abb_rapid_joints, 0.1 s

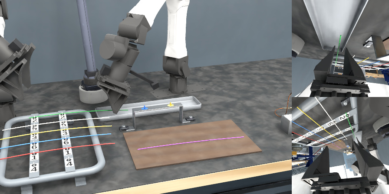R joints -6 -35 126 82 51 -73, 198 -241 993, 16 61 -77, -94 34 7, 75. L joints 60 -2 128 31 72 -35, 187 21 887, -8 -48 -87, 99 -15 -1, 30. Camera 1214 -282 1377, -86 34 -39, 37 93 -2
T_ROB_R: MoveAbsJ [-6.3,-34.7,126.0,81.9,51.3,-72.9], vmax, fine, tool0;
T_ROB_R: g_MoveTo 75.0;
T_ROB_L: MoveAbsJ [60.0,-2.3,127.9,31.5,71.8,-34.6], vmax, fine, tool0;
T_ROB_L: g_MoveTo 30.0;

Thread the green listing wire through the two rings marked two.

T_ROB_L: MoveAbsJ [59.5,-3.4,129.1,31.2,71.8,-34.6], vmax, fine, tool0;
T_ROB_L: g_MoveTo 25.3;
